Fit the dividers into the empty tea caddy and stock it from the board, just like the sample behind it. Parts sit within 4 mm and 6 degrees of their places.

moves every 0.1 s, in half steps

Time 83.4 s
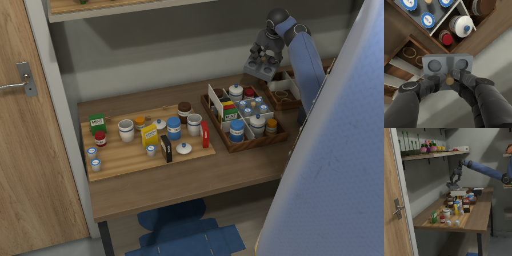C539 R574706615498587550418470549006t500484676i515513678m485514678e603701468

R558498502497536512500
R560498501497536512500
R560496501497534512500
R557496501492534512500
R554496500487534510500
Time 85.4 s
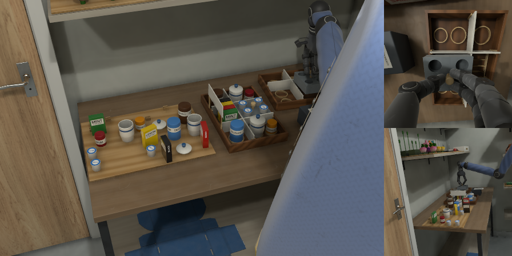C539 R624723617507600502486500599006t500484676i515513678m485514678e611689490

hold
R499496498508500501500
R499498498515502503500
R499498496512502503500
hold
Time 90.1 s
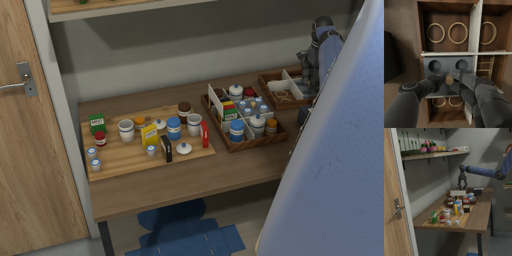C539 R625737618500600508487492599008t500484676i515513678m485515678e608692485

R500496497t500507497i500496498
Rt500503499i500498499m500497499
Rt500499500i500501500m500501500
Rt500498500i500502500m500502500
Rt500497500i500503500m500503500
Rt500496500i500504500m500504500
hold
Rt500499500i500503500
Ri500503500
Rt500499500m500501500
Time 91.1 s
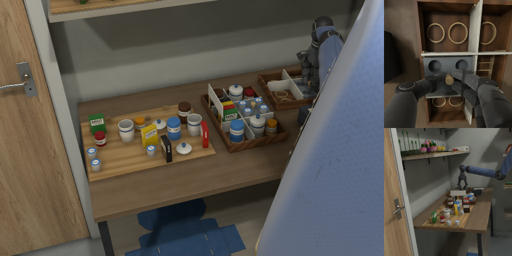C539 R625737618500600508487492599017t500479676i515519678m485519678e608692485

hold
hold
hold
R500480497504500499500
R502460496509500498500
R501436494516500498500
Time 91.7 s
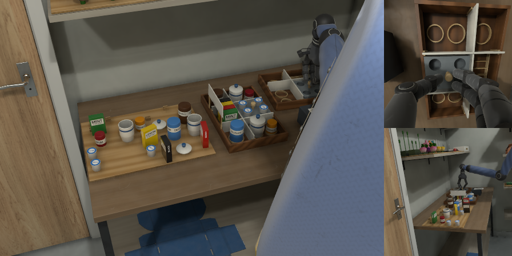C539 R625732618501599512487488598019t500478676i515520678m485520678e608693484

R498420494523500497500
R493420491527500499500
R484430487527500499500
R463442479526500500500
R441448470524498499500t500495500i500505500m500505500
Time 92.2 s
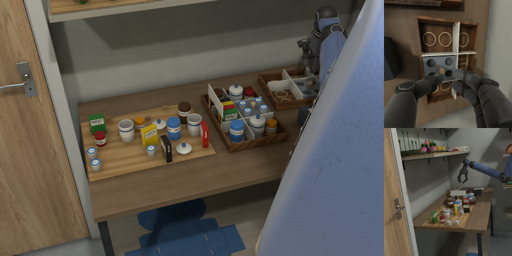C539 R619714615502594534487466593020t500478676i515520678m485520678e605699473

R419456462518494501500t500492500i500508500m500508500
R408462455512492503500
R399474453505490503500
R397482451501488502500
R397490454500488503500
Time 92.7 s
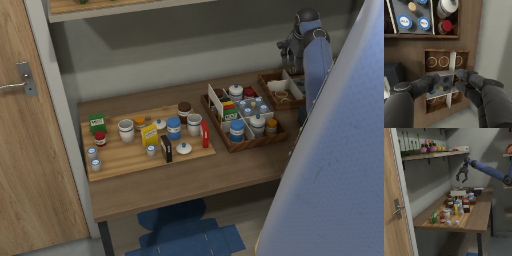C539 R597707605499591542481459589035t500471676i515528678m485528678e597704461

R397494454497488502500
R396496453497488502500
R397494451497488502500
R397496451495488504500
R396496453494488502500
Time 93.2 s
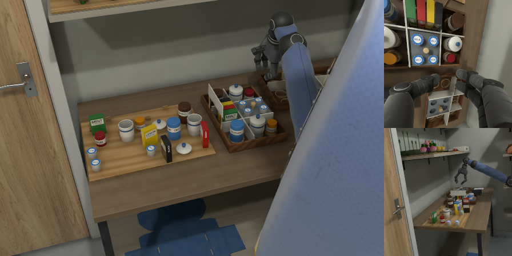C539 R567707592492592539471461587035t500470676i515528678m485528678e589706453

R397496454494488502500
R397496454495486504500e450498486
R397496454495486504500e448496485
R396496453494488502500e456496486
R397494451496488501500e461496490
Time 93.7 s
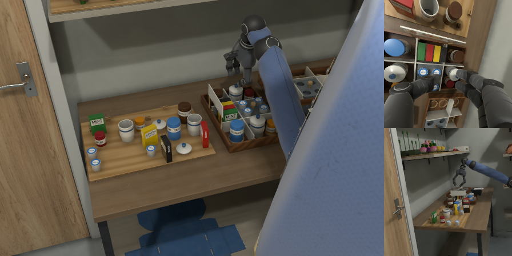C539 R540706580488593534462464585035t500470676i515528678m485528678e581706448

R399494453496488501500e461496490
R397496454495488504500e460496491
R397496454495488504500e461494493
R397496451496488501500e462492494
R397494451496488501500e462490497
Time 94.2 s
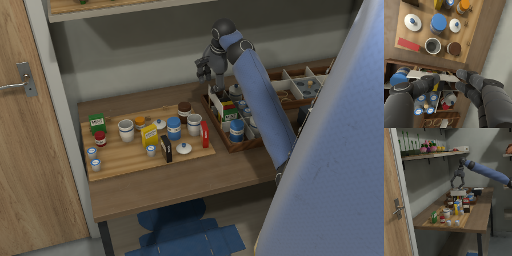C539 R513706568484594529453467582035t500470676i515528678m485528678e573705446

R396496453496488501500e459490497
R397496454497488502500e458490498
R397496454497488502500e458490498
R399496453496488501500e457488501
R397494451496488501500e456486502
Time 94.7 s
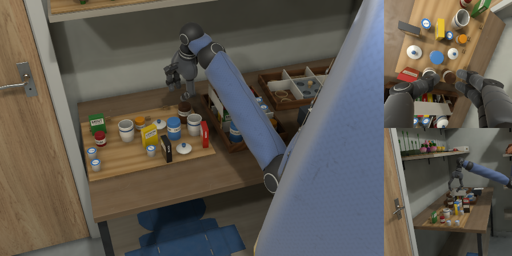C539 R486706556481595524445470578035t500470676i515528678m485528678e565703446

R397494451496486501500
R397496451496488501500
R396494453498488501500
R399496453498488501500
R399494453498488501500
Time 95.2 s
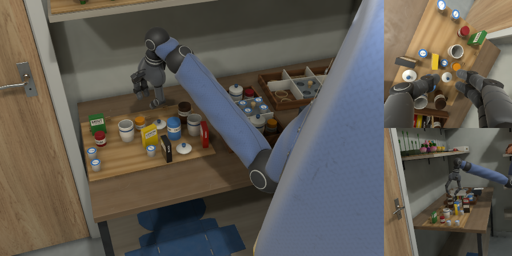C539 R458706544479596519437472572035t500470676i515528678m485528678e554699448

R397494454497488500500
R396494453497488500500
R396496453497488500500
R397496451497490500500
R400500452497490500500
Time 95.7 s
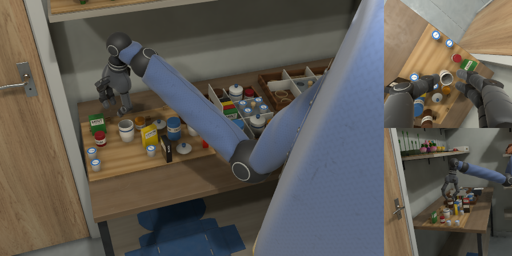C539 R434706534480597515430475567035t500470676i515528678m485528678e542692450

R403504455497490500500
R411520459496494498500
R422534463493496495500
R442550472491498492500
R458560480491500489500
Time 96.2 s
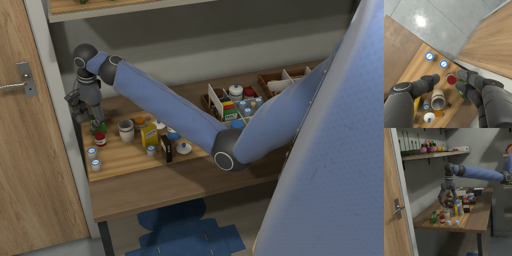C539 R411715523485599509425483564035t500470676i515528678m485528678e529684453

R478576489490500485500
R491582495488500482500
R499582498489500483500
R499572498494500489500
R502560499498500494500
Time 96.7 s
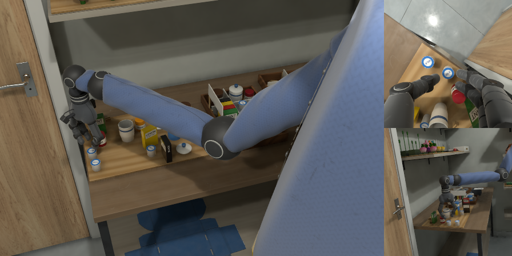C539 R409736523499600500424499565035t500470676i515528678m485528678e523678458

R502540499498500497500
R502520499
hold
R502498496
hold
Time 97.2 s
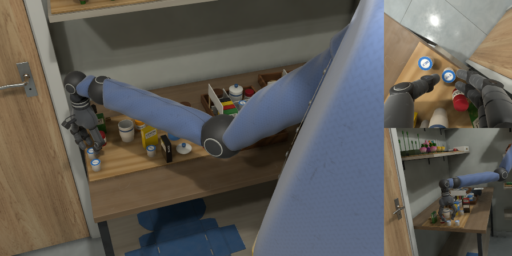C539 R409740523500600499424501565035t500470676i515528678m485528678e522677459

hold
R500502497503500500500
R500510497
R500520497
R500524497
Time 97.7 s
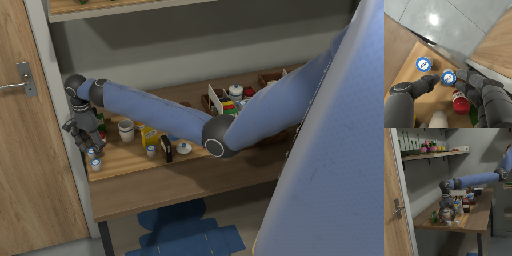C539 R409744523500600500424500565035t500470676i515528678m485528678e523677459

R500518497
hold
R500496497
Rt500503500i500496500m500496500
Rt500504500i500495500
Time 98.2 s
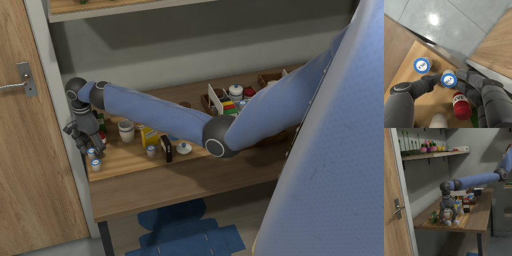C539 R409746523500600500424500565032t500472676i515526678m485526678e523678459

Rt500504500i500495500m500496500
Rt500504500i500495500m500495500
Rt500504500
Rt500504499i500496499m500497499
Rt500511496i500491497m500492497
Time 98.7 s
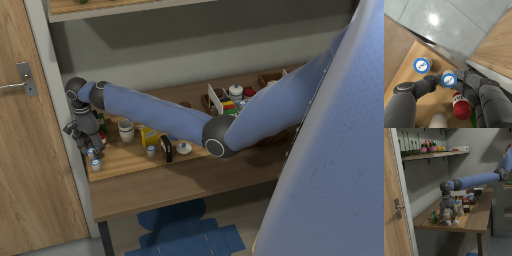C539 R409746523500600500424500565022t500476676i515521678m485521678e523677459

Rt500515494i500488495m500489496
Rt500513495i500489496m500491497
Rt500513496i500488496m500490497
hold
Rt500513495
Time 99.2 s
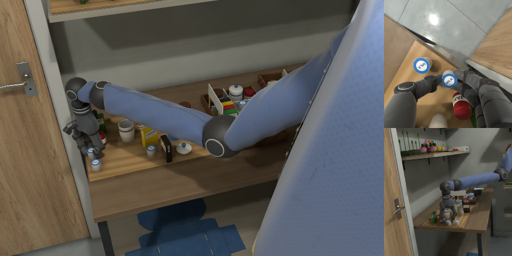C539 R409746523500600500424500565019t500478676i515520677m485520677e523678459

Rt500513495
R500492497t500512495
R500478497t500512496
R500456497501500502500
R500430497502500503500
R502410496505500506500
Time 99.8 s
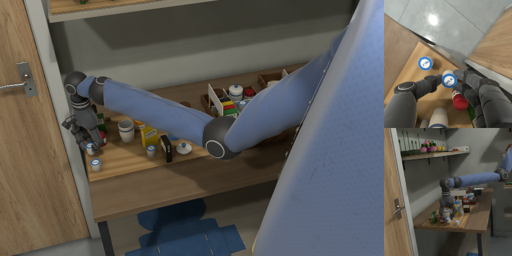C539 R409738523499600501424498565019t500478676i515520677m485520677e524678458

R502398496508500514500t500514495m500490497
R505398496512500518500
R510410500512500518500
R518424503511500517500t500512495
R536438513510500515500
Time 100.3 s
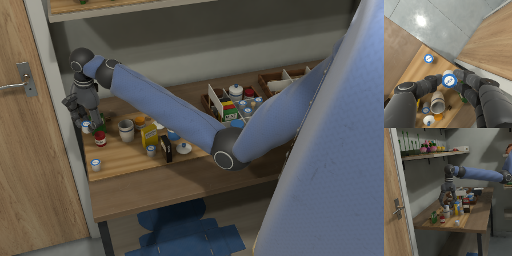C539 R410714523484598510426481564019t500479676i515520678m485520677e530684453

R554444523508502514500
R576454534509504511500
R591462540507506509500
R600472546507508505500e545528492
R604480547505512503500
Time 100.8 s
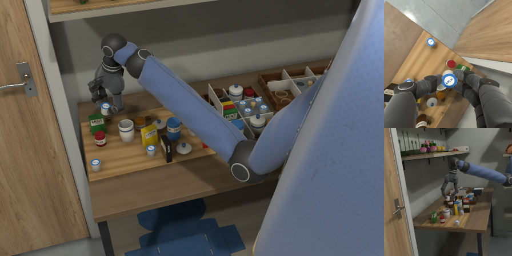C539 R430702532474595518431469565019t500479675i515520678m485520677e542693449

R605490549504512502500
R605496549504512502500
R604502547503512500500
R604502547503512500500
R603502549504512499500
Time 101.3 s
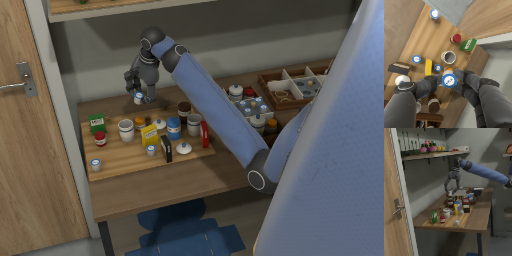C539 R457702546474594523439465571019t500479675i515520678m485520677e554699447

R604502547504512499500
R604502547504512499500
R603502546504512499500
R601502547504512499500
R603500549504512499500
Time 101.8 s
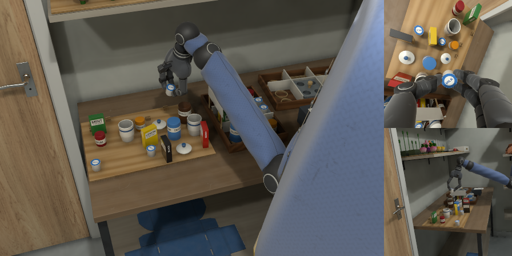C539 R484703559476593529447462576019t500479675i515520678m485520677e565703446

R604500547504512499500
R604500547506512498500
R603502546506514498500
R603502546506512498500e536504510
R601498547506512498500
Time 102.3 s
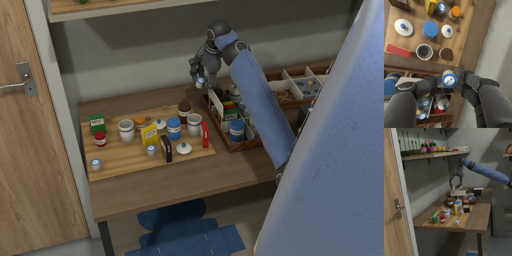C539 R511704572480591535455459580019t500479675i515520678m485520677e574705447

R601500547506512498500
R603500546506512498500
R603500546504512499500
R601500547504512499500
R601500547505514496500
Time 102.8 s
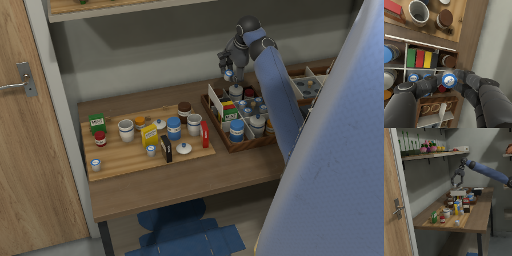C539 R538705586484590540463456582019t500479675i515520678m485520677e580706449

R603500546505514496500
R604498547505512496500
R601500547505512496500
R601498547505512496500
R603500546503512498500
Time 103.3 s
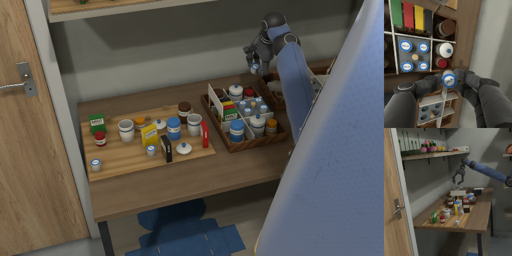C539 R565706599491589545471455584019t500479675i515520678m485520677e590705455

R603498546503512498500
R601500547503512498500
R601502547502512496500
R601504547498512497500
R601508547492512496500
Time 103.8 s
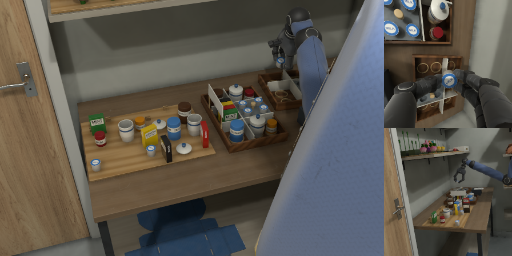C539 R592707612497589545480455587019t500479675i515520678m485520677e598702464

R597518548479508496500
R593526546469506496500
R578534540468504498500
R562542530470502498500
R539552517473502498500
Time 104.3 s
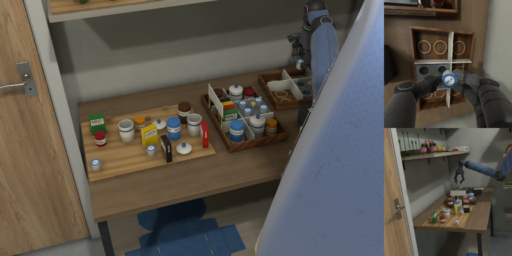C539 R614717624500597523483478596019t500479675i515520678m485520677e603692485

R519556508476500499500
R507560502477500500500
R500558500480500501500
R500546500486500501500
R500532497493500501500
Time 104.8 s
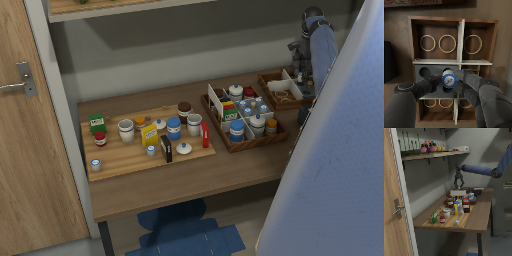C539 R616732625500600504483496599019t500479675i515520678m485520677e607686494

R502512496
R501500494500500500500
R500494497
hold
hold
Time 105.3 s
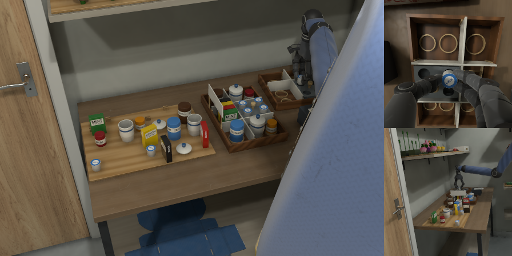C539 R617735625500600502483498599019t500479675i515520678m485520677e607686495

hold
hold
R500498497
R500502497
R500504497
R500506497
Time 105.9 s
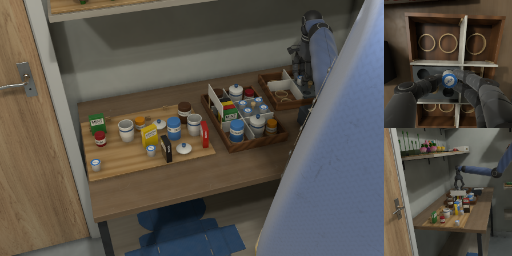C539 R617736625500600502483498599019t500479675i515520678m485520677e607686495

R500506497
R500506497
R500506497
R500506497
R500506497
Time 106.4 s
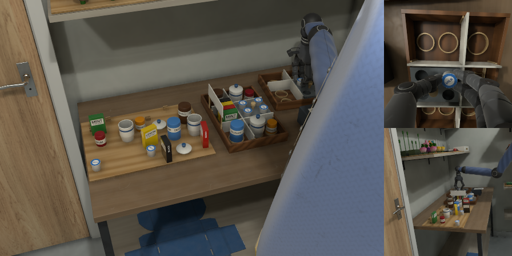C539 R617739625500600502483499599019t500479675i515520678m485520677e607686494

R500502497
hold
R500500497t500513496i500487496m500489496
hold
R500496497
hold
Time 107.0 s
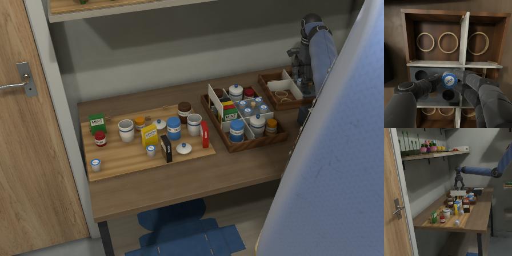C539 R617739625500600501483499599019t500479676i515520678m485520677e608686494

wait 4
Ri500488496
Rt500506498i500494498m500495498
Rt500499500i500500501m500501500
Rt500498500i500502500m500502500
Rt500497500i500503500m500502500
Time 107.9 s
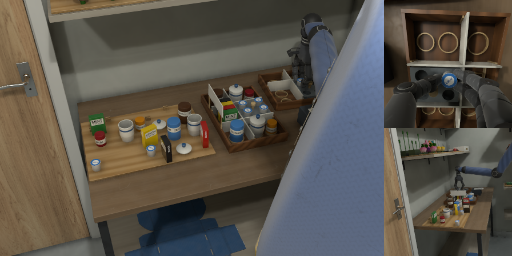C539 R617739625500600502483498599022t500477676i515521678m485522677e607686494

Rt500497500i500504500m500504500
Rt500497500
Rt500497500i500504500
Ri500503500m500501500
R499496498t500494500i500508500m500505500
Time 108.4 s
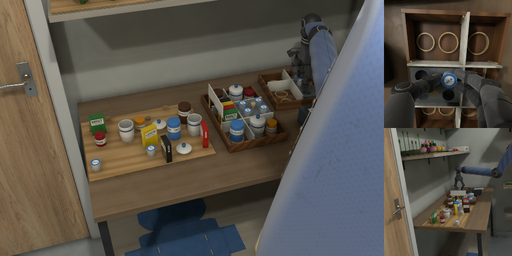C539 R617739625500600502483498599028t500474675i515523677m485524677e608686494

R499492498t500493501i500509501m500506501
Ri500510501m500507501
Rt500499501i500510501m500506501
Rt500501500m500506501
Rt500502500i500508502
Ri500508502
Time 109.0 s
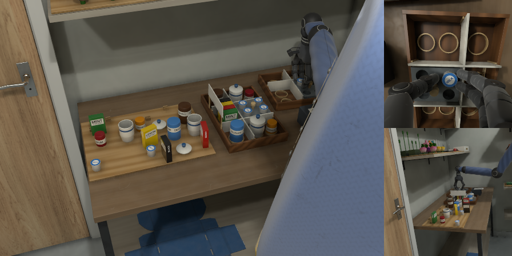C539 R617738625500600502483498599038t500468676i515529677m485529677e607686494

R500486497
R498468494i500508503m500505502
R489448486i500503502m500501501
R479436473i500499500m500499500
R464438457503502500500t500501500i500492499m500495499
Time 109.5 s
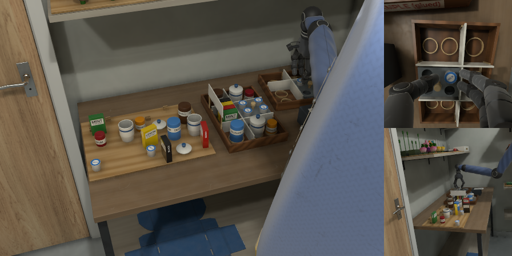C539 R614730623500600502483498599042t500469676i515535679m485533679e605687493

R451446442503504500500t500503499i500495498
R437460427503510500500t500510497i500491497m500491497
R427474420506514501500t500503499i500497499m500497499
R420486415507516502500t500506499i500493499m500494499
R422486414508518504500t500495502i500501501m500503501
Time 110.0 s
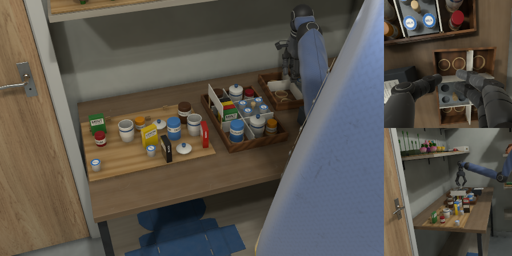C539 R598720605500600508493492599027t500476675i515526677m485525677e597697476

R419486414508520504500m500503501
R419486414508520504500
R418486417507518505500
R417484418506518508500e479522435
R415486419505518509500e479518438
